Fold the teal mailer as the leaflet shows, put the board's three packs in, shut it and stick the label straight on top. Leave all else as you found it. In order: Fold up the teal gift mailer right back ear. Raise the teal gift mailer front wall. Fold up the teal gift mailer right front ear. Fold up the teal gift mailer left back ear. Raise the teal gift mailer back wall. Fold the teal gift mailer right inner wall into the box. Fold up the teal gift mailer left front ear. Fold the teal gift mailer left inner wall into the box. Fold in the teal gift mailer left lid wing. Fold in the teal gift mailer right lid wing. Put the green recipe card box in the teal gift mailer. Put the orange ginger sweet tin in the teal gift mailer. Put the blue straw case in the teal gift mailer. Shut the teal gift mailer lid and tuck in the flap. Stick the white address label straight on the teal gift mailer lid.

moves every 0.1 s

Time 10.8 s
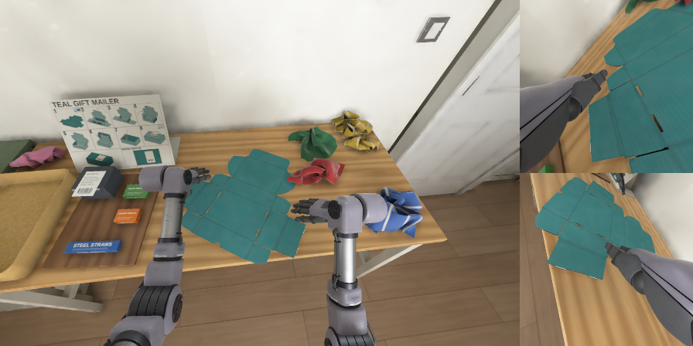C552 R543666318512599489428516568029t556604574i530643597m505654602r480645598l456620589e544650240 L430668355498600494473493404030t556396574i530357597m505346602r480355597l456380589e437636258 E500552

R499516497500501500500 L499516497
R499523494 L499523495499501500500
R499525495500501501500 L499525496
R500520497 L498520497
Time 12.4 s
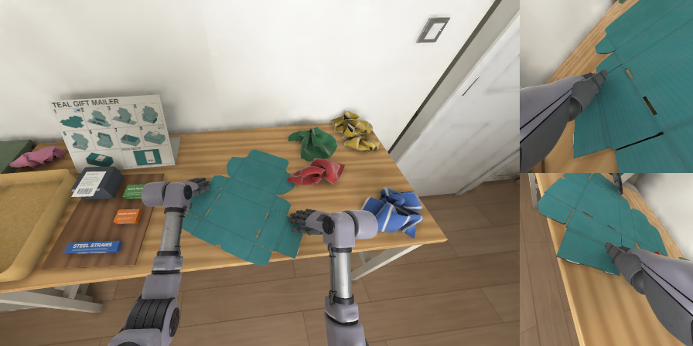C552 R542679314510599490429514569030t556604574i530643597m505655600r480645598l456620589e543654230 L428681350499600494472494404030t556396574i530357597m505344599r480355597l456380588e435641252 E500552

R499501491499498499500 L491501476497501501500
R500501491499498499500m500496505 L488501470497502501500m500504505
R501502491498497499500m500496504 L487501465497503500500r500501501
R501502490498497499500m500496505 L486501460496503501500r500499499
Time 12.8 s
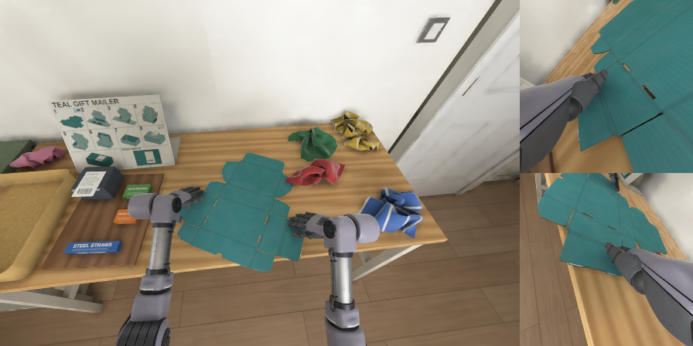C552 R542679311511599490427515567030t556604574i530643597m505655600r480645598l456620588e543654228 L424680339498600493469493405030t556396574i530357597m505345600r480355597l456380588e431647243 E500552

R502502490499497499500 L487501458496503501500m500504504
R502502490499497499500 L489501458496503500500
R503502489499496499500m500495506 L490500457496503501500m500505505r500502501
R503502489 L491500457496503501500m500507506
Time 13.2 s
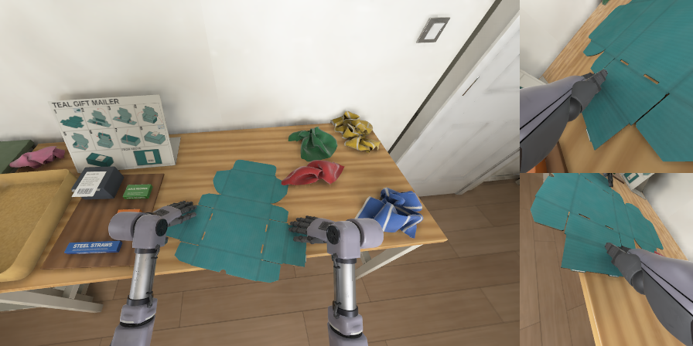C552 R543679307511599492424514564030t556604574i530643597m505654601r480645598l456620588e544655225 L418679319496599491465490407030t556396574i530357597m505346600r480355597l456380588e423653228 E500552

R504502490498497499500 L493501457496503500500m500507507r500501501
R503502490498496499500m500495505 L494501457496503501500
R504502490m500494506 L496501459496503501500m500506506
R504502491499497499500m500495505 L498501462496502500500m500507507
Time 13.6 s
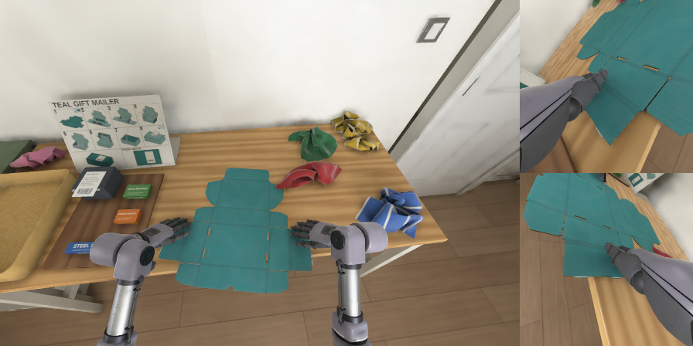C552 R544679304512599492422514561030t556604574i530643597m505654601r480645598l456620588e546656223 L416679303495599489461487409029t556396574i530357597m505347601r480355598l456380588e414655213 E500552

R504502493m500494506 L498501470496502500500
R503501495498498499500 L499501479m500506506
R502496498 L500496489497501501500
R501490500m500494506 L500491496
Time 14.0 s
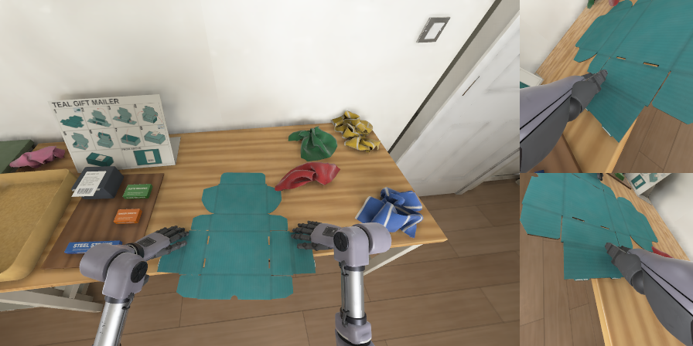C552 R545678303512599491420515559029t556604574i530643597m505652603r480645598l456620588e548656222 L416678296494599487460486410028t556396574i530357597m505349603r480355598l456380588e409654205 E500552

R501487503m500496504 L500487501m500505506
R500487504m500501499 L500487503m500501502
R500492502m500504496 L500492502m500497498
Rm500504496 Lm500494495
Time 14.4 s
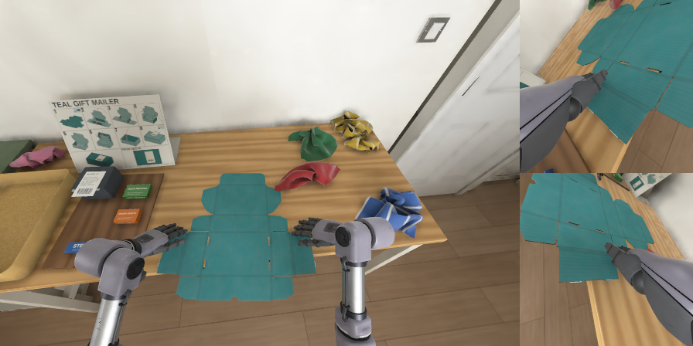C552 R545673304513599491420516558028t556604574i530643597m505651604r480645598l456620588e547656226 L416673296494599485459484410027t556396574i530357597m505351606r480355598l456380588e408653208 E500552

Rm500503497 Lm500495495
Rm500502498 Lm500497497
R499500503 Lm500498497
R497498513501502501500 L501501498m500497497
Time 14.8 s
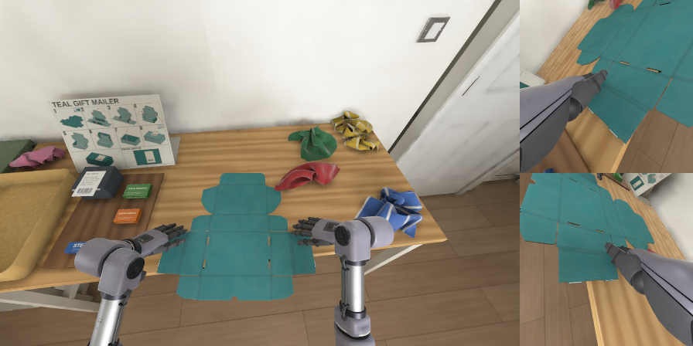C552 R545673305512599491420515559029t556604574i530643597m505653602r480645598l456620588e547655226 L416673296494599485459484410029t556396574i530357597m505348604r480355598l456380588e408653208 E500552

R495495526501505501500 L503501496501502499500m500498498
R493492542502507502500 L505502493502503499500m500498497
R490490554503509502500 L506503490502504499500m500498498
R490490558503510502500 L508504489502504499500
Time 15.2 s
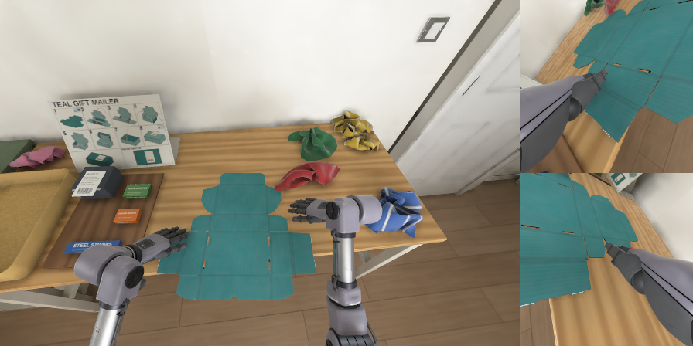C552 R542670321509599492426512566029t556604574i530643597m505653602r480645598l456620588e545650239 L418674293494599488456486411029t556396574i530357597m505347603r480355598l456379588e408653204 E500552

R490491557502510502500 L507503489502504499500
R493496550502507502500 L507504489501504499500m500500499l500498498
R496502541502503501500 L506503490501504499500m500501501
R499507533502501500500 L507504489501504499500m500502502
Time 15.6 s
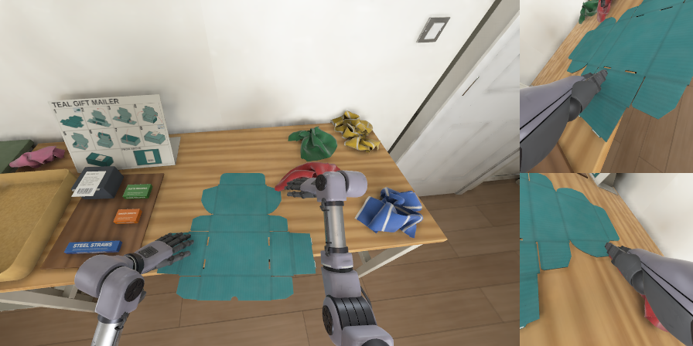C552 R538668342506600492433510574029t556604574i530643597m505653602r480645598l456620588e543640254 L421675288495599490450489414030t556396574i530357597m505345601r480355598l456378586e408654198 E500552

R500510528 L506505490502503499500
R501514518 L504507494501502499500m500501501l500500499
R501518508 L501509497
R500520502 L500510499
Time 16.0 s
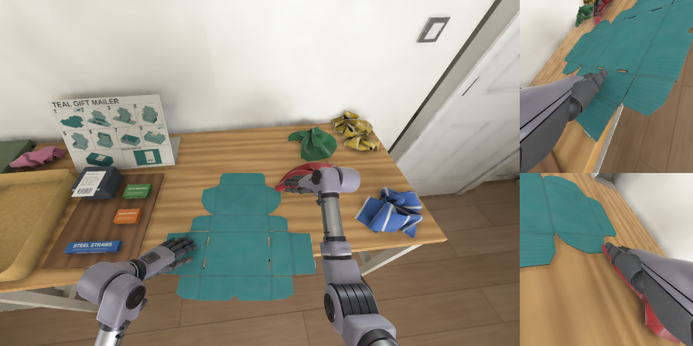C552 R538675351506600493433509574029t556604574i530643597m505653602r480645598l456620588e544635260 L423679286495600492447491416029t556396574i530357597m505346601r480355598l456380588e408654194 E500552

R500519500 L500510500l500500499
R502516500 L500509500l500500499
R504511501 L500508499499500500500l500500499
R508506506 Lr500500499l499497496
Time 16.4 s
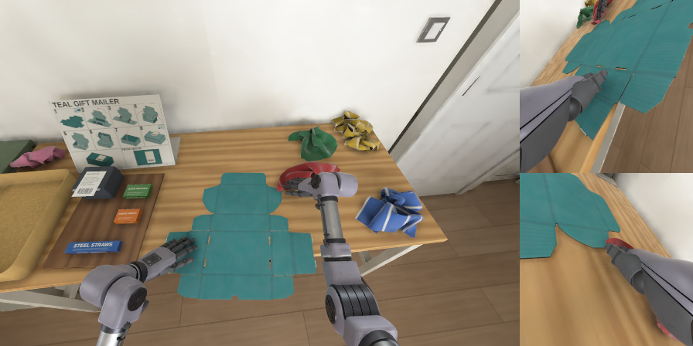C552 R539681352505600494433508574031t556604574i530643597m505656598r480645598l456620588e545636259 L423681286497600495447494415031t556396574i530357597m505343597r480355597l457382590e409654192 E500552

R513503510m500498503 Lm500504505
R518501512m500496505 Lr500501501
R519501512m500495506 Lm500505506
R519501512m500494507 L500504499m500506507
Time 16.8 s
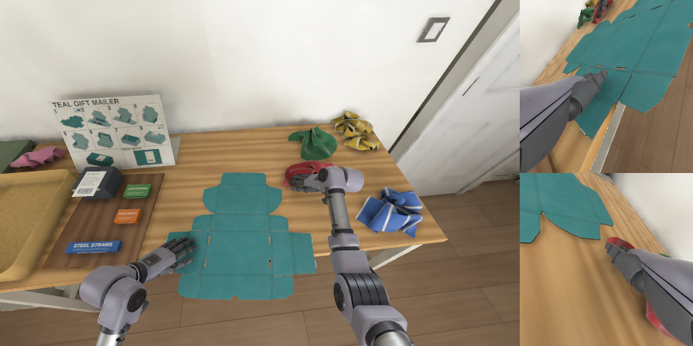C552 R546681357505600495433507574031t556604574i530643597m505656598r480645598l456620588e549631264 L423681286497600495447494415031t556396574i530357597m505343598r480355597l456380589e408653191 E500552

R519501512m500494507
R515501510m500494507 Lm500506508
R511498506m500494508 L500503499
R506491502m500494508 L499500498m500508509
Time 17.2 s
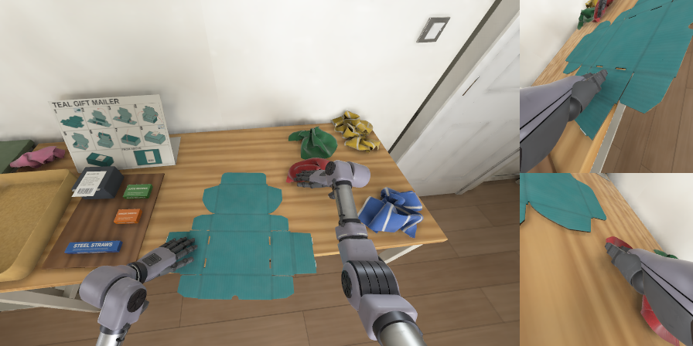C552 R551680361505600495433507574029t556604574i530643597m505654602r480645598l456620588e553625269 L423681286497600495447495415031t556396574i530357597m505344599r480355597l456380588e408653191 E500552

R503484500m500494506 L500498498m500509510
R501478498m500498502 L499495499
R500477494m500502497 L499494499
R499480485m500504495 L499493499m500506506
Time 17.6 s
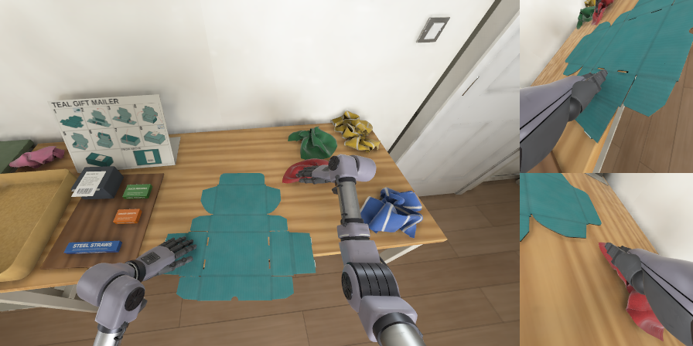C552 R551670360506600494433508574028t556604574i530643597m505650605r480645598l456621588e553626268 L423678286496600493447492415028t556396574i530357597m505350605r480355598l456380588e407653193 E500552

R499482478m500503496l500502498 L500492499
R500486479 L500493499m500501501
R500490484m500501499l500500499 L500495500m500495495
R500495492l500501499 Lm500494494
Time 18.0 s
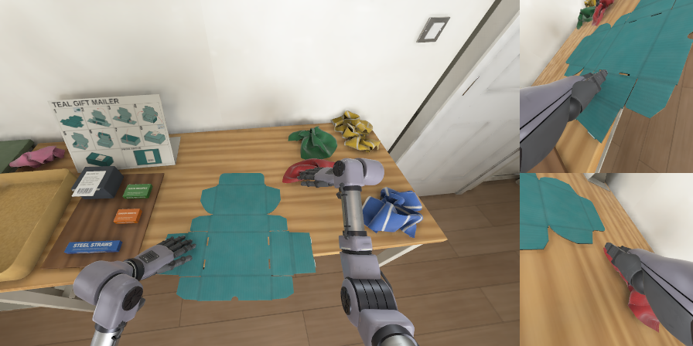C552 R551665352506600494433508574029t556604574i530643597m505653602r480645598l456621587e553633262 L423675286496600492447491416028t556396574i530357597m505350606r480355598l456380588e407653194 E500552

Rl500500499
hold
hold
R500504487501497501500 L498498496501504499500
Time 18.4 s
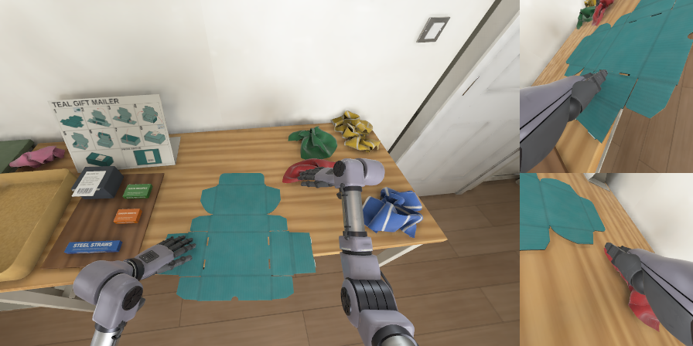C552 R551665351506600494433508574029t556604574i530643597m505653602r480645598l456622585e553634262 L423675286496600492447491416029t556396574i530357597m505347603r480355598l456380588e407653195 E500552

R499510472502494503500 L496496491502509498500
R496518455503490505500 L495496484504514498500
R496521445505487506500 L499497480504516496500
R497522442505486507500 L509501476504515495500
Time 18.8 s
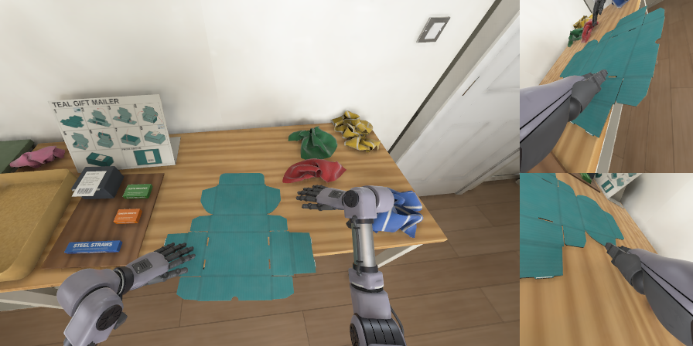C552 R550671334500600500423500564029t556604574i530643597m505653602r480645598l456622585e559646245 L422674280498600498432497427029t556396574i530357597m505347602r480355598l456380588e388642188 E500552

R496523449505485507500 L518507473504513495500
R496522480508482508500 L524512471504512495500
R493520514511479509500 L524512472503511495500
R492517538512478509500 L523511475503510495500
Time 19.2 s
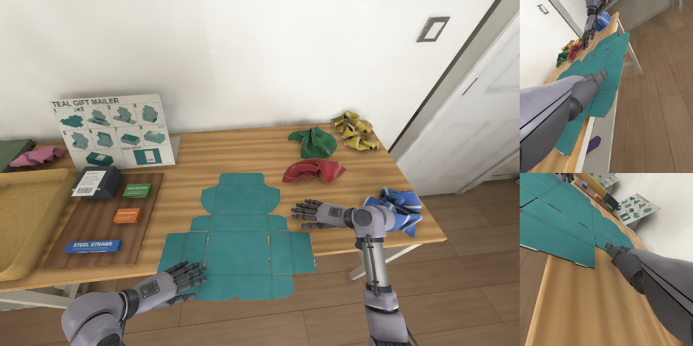C552 R547681325487599511410484540029t556604574i530643597m505653602r480645598l456622585e567650235 L431678268505600503420506441029t556396574i530357597m505347602r480355598l456380588e387638176 E500552

R492516545512479508500 L521510477503509495500
R494513542511482507500 L518511479502508496500
R495509531508486505500 L513512485502506497500
R496506520505491503500 L509514490501504498500
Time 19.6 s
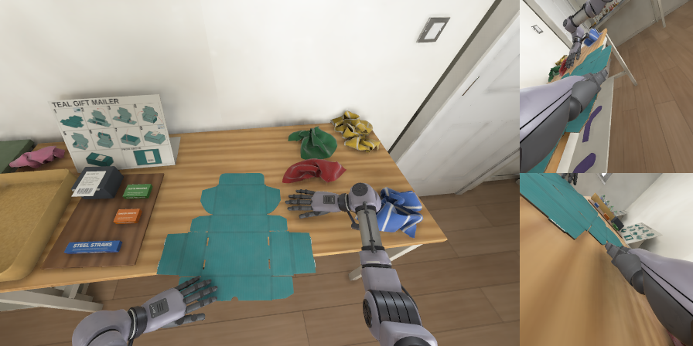C552 R543686344472594520405469509029t556604574i530643597m505653602r480645598l456622585e566637256 L440683259512599507413514452029t556396574i530357597m505347602r480355598l456380588e395640167 E500552

L503515496
R496502503501500500500 L500514498
R490501505 L500511499m500500499
R478500511500499499500 L500508500
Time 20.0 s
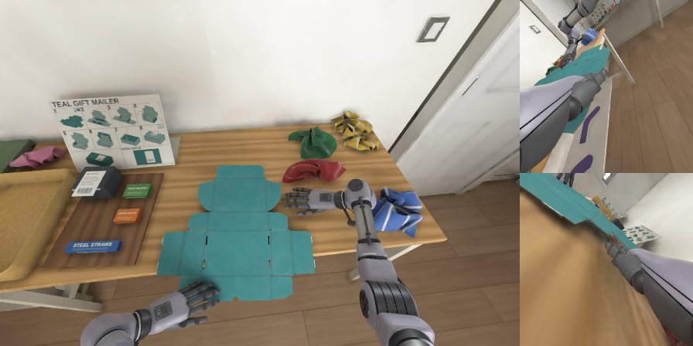C552 R540687346471593521405469507029t556604574i530643597m505653602r480645598l456622585e564634260 L440689258512599507413514452029t556396574i530357597m505346601r480355597l456380588e400642166 E500552

R466500515 L499505501m500501500
R458500514500499499500
R455500508 L499500500m500500501
R464500503500500499500 L500494500
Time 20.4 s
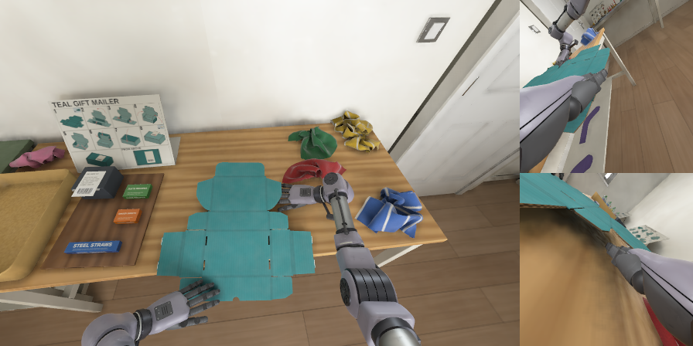C552 R522687351472594520405470506029t556604574i530643597m505653602r480645598l456622585e553629266 L440689258512599507413514453029t556396574i530357597m505346601r480355597l456380588e401643166 E500552

R481500501 L500486499
R493500501 L504481506500499500500
L510482516500497499500
L519487530501493498500
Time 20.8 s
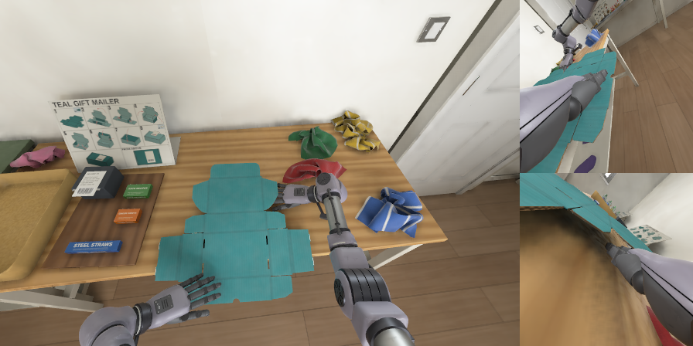C552 R519687351472594520405471506029t556604574i530643597m505653602r480645598l456622585e549629266 L443682263513599507415515450029t556396574i530357597m505346602r480355598l456380588e401644169 E500552

L527495544502490497500
L531502548502491496500
L527505542502493497500
L518507531502495499500
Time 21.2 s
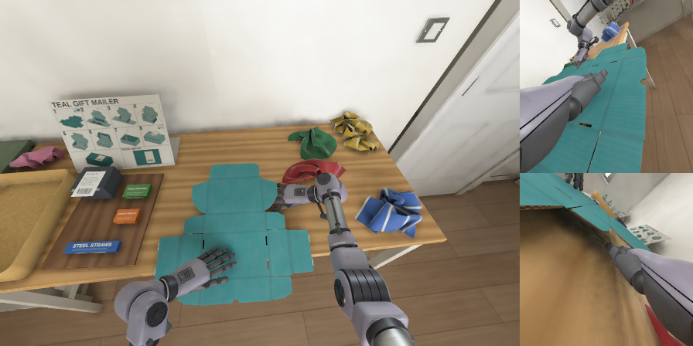C552 R519687351472594521405471506029t556604574i530643597m505653602r480645598l456622585e549630266 L455683282517598512423520440029t556396574i530357597m505346602r480355598l456380588e433658184 E500552

Rm500501500 L511511521
L506513512
L502513506m500500499
R499499500m500499501 L501513503m500501501
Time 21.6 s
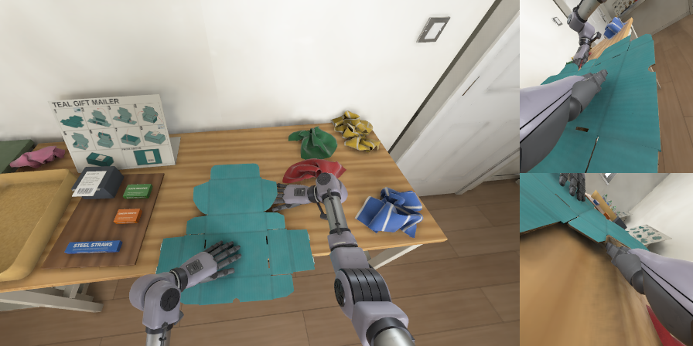C552 R519687351473594520405471506029t556604574i530642598m505654602r480645598l456622585e549629266 L457687287517598514423522440031t556396574i530357597m505344599r480354596l456380588e440659190 E500552

R499497499500499500500m500501499 L501513501
R497492497499497499500m500501499 L501512500
R492486493498495499500i500502498m500500499 L500510499m500504505r500503503
R486483490498494499500m500499501 Lm500505506r500503504
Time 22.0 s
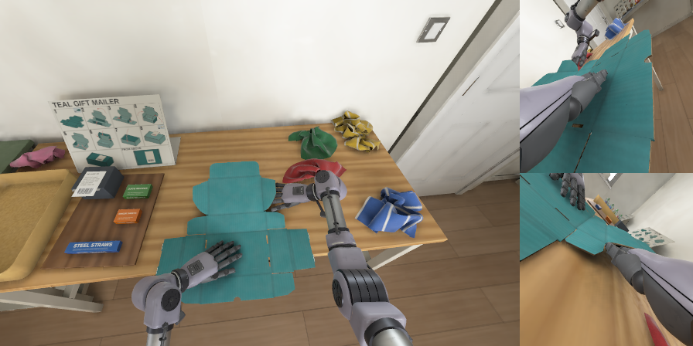C552 R517684350473595518404472503029t556604574i530641599m505654602r480645598l456622585e548630265 L458689288519597516424525440032t556396574i531355594m505343597r480353595l456380588e439659189 E500552

R481483488497493499500 Lm500506507l500498497
R479485484497492500500 Li500503504m500506507l499498496
R480486481498492500500i500501498 L500507498r501504505
R482489477498493500500i500501498 Li499504505m500507508l499498496
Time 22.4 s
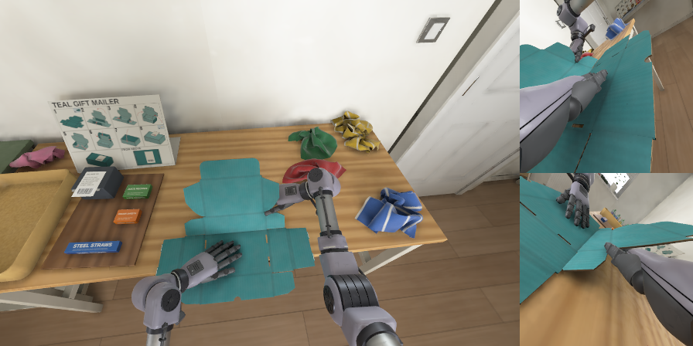C552 R509677342472595511404472492029t558603574i530642599m505654602r480645598l456622585e543632263 L458689288519597517425525439032t556396574i531355594m505343598r480353595l456379588e439659188 E500552

R484491475498493499500t498501500i500502497 Li499505506m500507508
R487496474499494498500t496501500i500503496 Lm500507508l500498497
R488503473501495498500 Li499505506m500507509r501504505
R490509473501496498500 Li499505506m500507509
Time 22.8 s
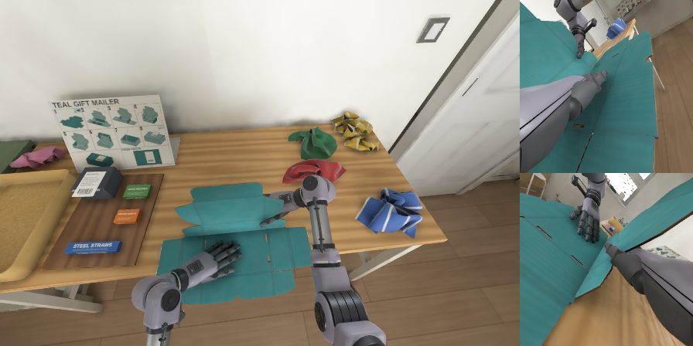C552 R504676332472596509405474484030t556603574i530644595m505654602r480645598l456622585e539638256 L458689288520597517425526439031t556396574i530355595m505344599r480354596l456380588e439659188 E500552

R494514477501497498500t497501500i500501499 Lm500509510
R498515481501497498500t499501500i500501499 Lm500508509r500503503
R500516483 Lr500503503
R499517486500498498500 Lm500509509r500503503
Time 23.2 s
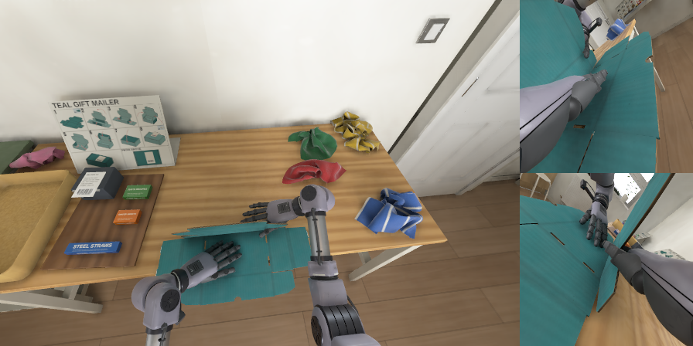C552 R503679326472596509405474483033t562602573i531646593m505654602r480645598l456622585e537642250 L458689288520597517425526440030t556396574i530356597m505345600r480355597l456380588e439659188 E500552

R499515490t492503501 Lr501505504
Rt489504502 Li499504504m500510510
Rt487504502
R498513495t487504502i500499502 Lm500510510r500503504
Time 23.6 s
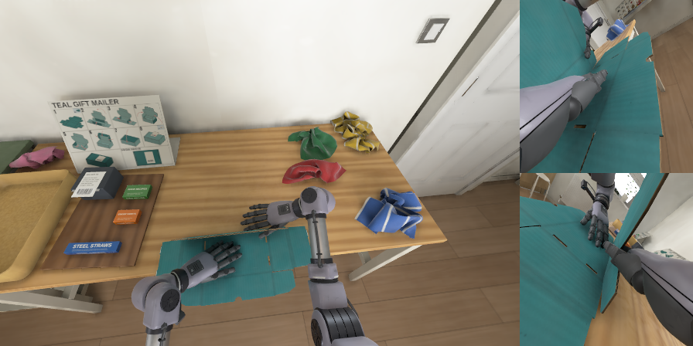C552 R503679325472596509405474483032t560603574i531646593m505654602r480645598l456622585e536643248 L458689288520596517425526440030t556396574i530357597m505346600r480356597l456380588e439659188 E500552

Ri500498503 Li499505505m500510511r500502503
Rt488504501i500497504
Ri499496505 Lr501504505
R498513497 Lm500511511
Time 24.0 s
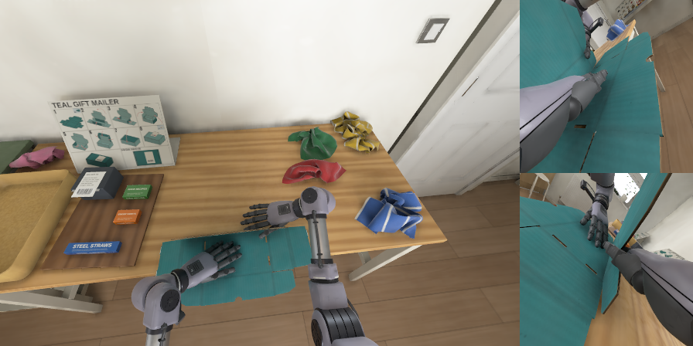C552 R503679325472595509405473484032t560602574i531646594m505654602r480645598l456622585e537643248 L458689288520596517425527440030t556396574i530357597m505346601r480356598l456380588e439659188 E500552

R498510499t487504501i499495506
R498505504500498497500t487504501 Li499505505m500511511r500504504
R499498511500499498500t487504501i499495506 Lm500511511
R502495517500500498500t487504500i499494506 Lr500503503
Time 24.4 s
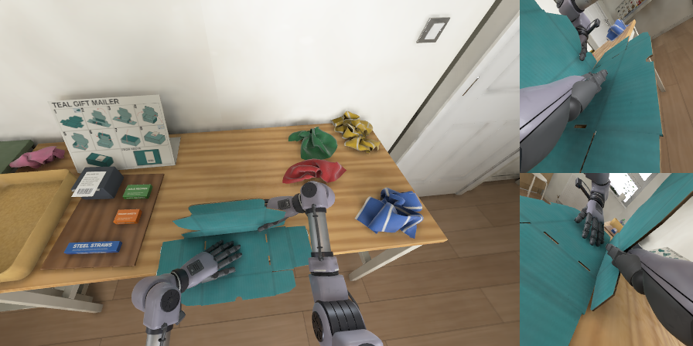C552 R503677329472596508405473485029t553604576i530643598m505654602r480645598l456622585e537641252 L458688288520596517425526440029t556396574i530357597m505346601r480356598l456380588e439659188 E500552

R505493521500502499500i499495505 Li499504505
R509494523500503500500t491503499i500498502
R513498526500503501500t492503499i500499501 Li499505506m500512513l500498498
R517503527501504502500 L498509496m500513514
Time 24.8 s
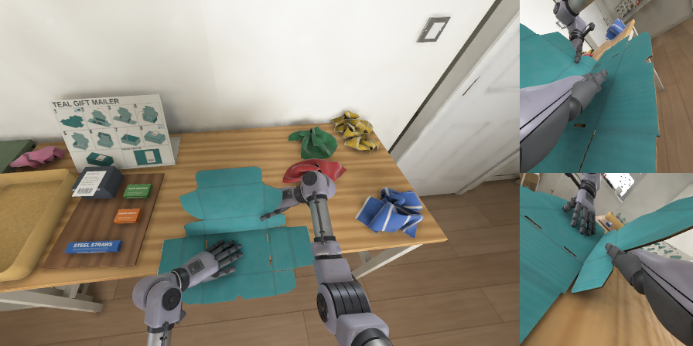C552 R506677338473596509404474489027t555604575i530638602m505654602r480645598l456622585e540635260 L458688288520597517424526440031t556396574i530356596m505344599r480355596l456379587e440659189 E500552

R520508525501506502500i500501499 L497508496495500504500m500514514l500500499
R530509519501506501500 L498504495m500512512l500500499
R545505512i500503498 L498499496
R555502505500501501500t492502500i500504497 L498494496m500513512
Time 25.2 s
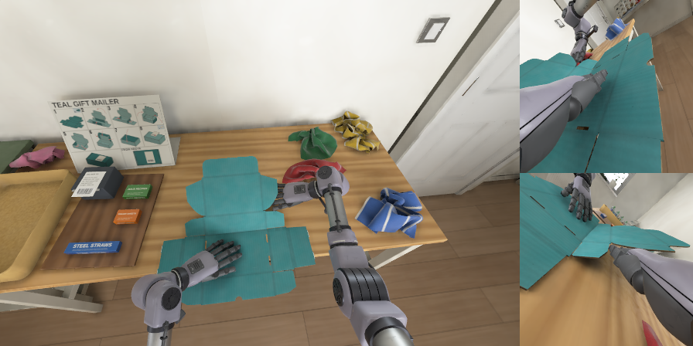C552 R518680346473595512404473495025t548607575i530639602m505654602r480645598l456622585e549629266 L458687288519597515424524439028t556396574i530359599m505347603r480357599l456379586e440659190 E500552

R557499501t499500500i501505495 L499490497m500512511
R556494498498502499500t504499500i500503496 L499487498i500501500r500498498
R553486494496505497500t506499500i500503496 L499486498i500496496m500509507r500497497
R550481490494506496500t506498500i500501498 L492481494498501502500i501495495m500497498r500497497
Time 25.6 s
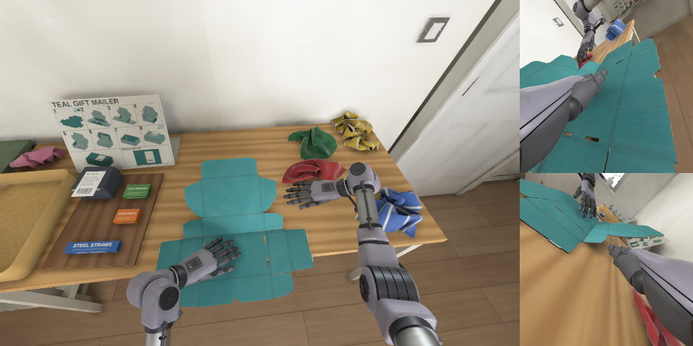C552 R545675345475596510403475501028t551606575i530644596m505654602r480645598l456622585e563627266 L458681287516598513423521439021t556396574i530359600m505360614r480356599l456378585e442659192 E500552

R550479487492507495500t505498500i500499500 L482472485497503504500m500490491
R543480488493507495500i500499501 L477470481496505505500m500489490
R532485490495505496500t503499500 L479475482496505505500m500492492
R521490494496504497500 L485483487
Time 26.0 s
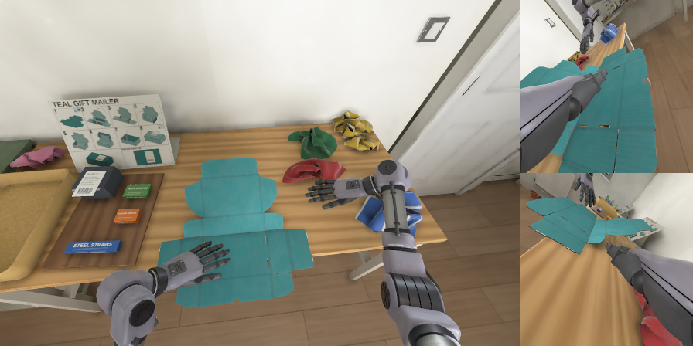C552 R563667340482598503402482512029t555604575i530643597m505654602r480645598l456622585e574628262 L449669279510599508419513443029t556396574i530357597m505348603r480356598l456378585e427658192 E500552

R509496498498502499500 L493493494499501501500
L498499499
R500500500
hold
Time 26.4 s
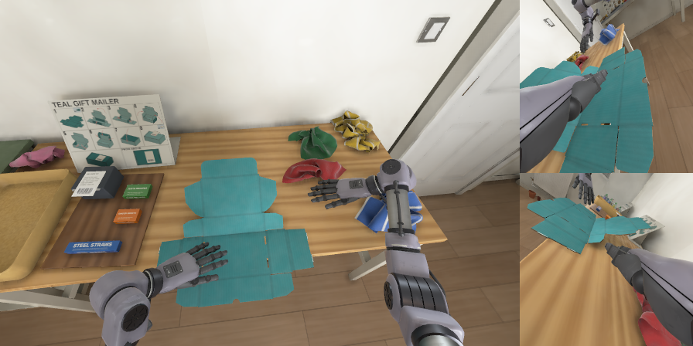C552 R564667340483598502402482513030t556604575i530643597m505654602r480645598l456622585e576628262 L448668279510599507418512443029t556396574i530357597m505347602r480356598l456378585e422657191 E500552

B496501502
R500501500 B485502508
B469502516
B456503523
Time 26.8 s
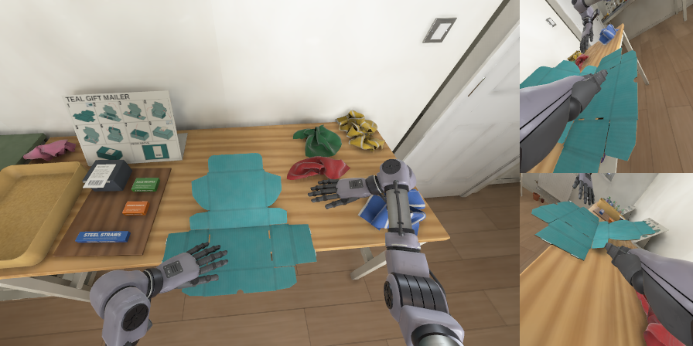C552 R564666341483598502402482513030t556604575i530643597m505654602r480645598l456622585e576628262 L448668279510599507418512443029t556396574i530357597m505347602r480356598l456378585e422658191 E500552

B448504527
B447504529
B451503527
B462502520
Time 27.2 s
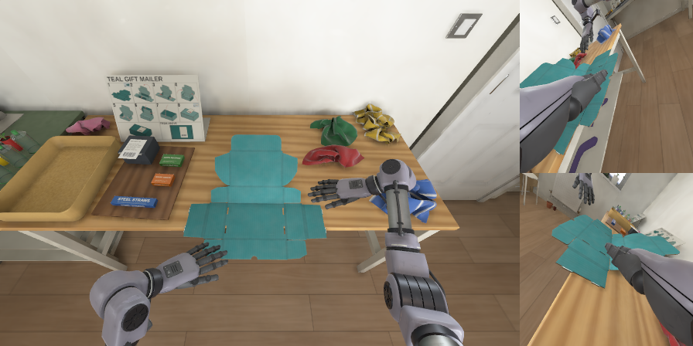C552 R564667340483598502402482513030t556604575i530643597m505654602r480645598l456622585e576628264 L448668278510599507418512443029t556396574i530357597m505347602r480356598l456378585e422657194 E500552

B476501512
B491501505
hold
hold
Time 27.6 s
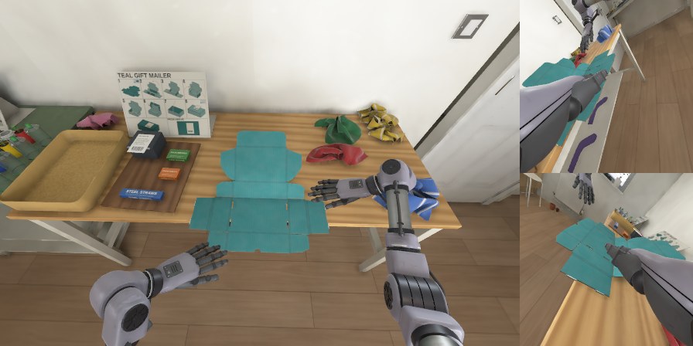C552 R564667340483598502402482513030t556604575i530643597m505654602r480645598l456622585e576628262 L448668279510599507418512443029t556396574i530357597m505347602r480356598l456378585e422657191 E500552

hold
hold
hold
hold
Lt505504502i500502503m500501501
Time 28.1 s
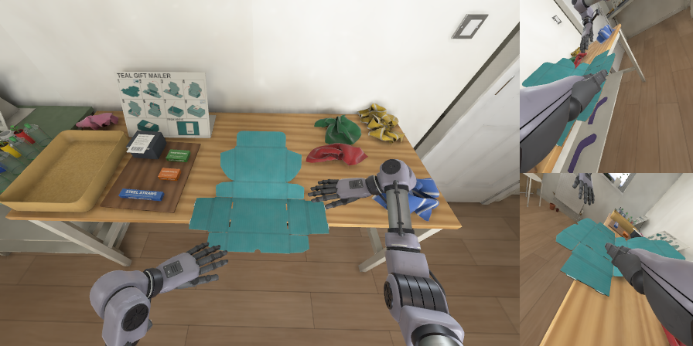C552 R564667340483598502402482513030t556604575i530643597m505654602r480645598l456622585e576628262 L448668279510599507418512443029t556396574i530357598m505347602r480356598l456378585e422657191 E500552

Lt520524515i499512512m500509508r502514512l501503503
Lt519553533i497524520m500522516r506556523l506525517
Lt494579545i496532522m500535519r508594498l514566511
Lt449591536m500534514r507586457l516578477
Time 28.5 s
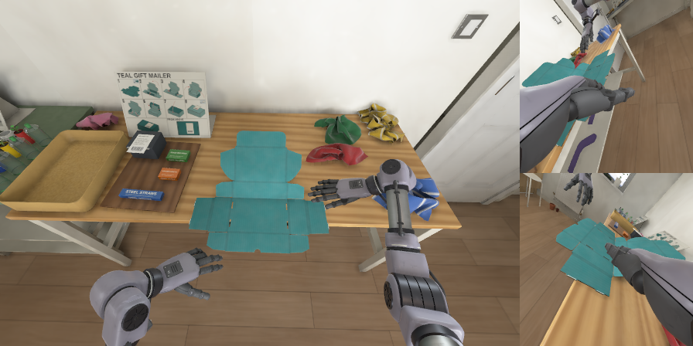C552 R564667340483598502402482513030t556604575i530643597m505654602r480645598l456622585e576628262 L448668279510599507418512443063t569458614i527384620m505375621r487434613l466426603e422657191 E500552

Lt442568518i498514507m500522508l511555458
Lt463534504i499506503m500512503
Lt488515497m500506501
Lt493506498r500500495l500500496
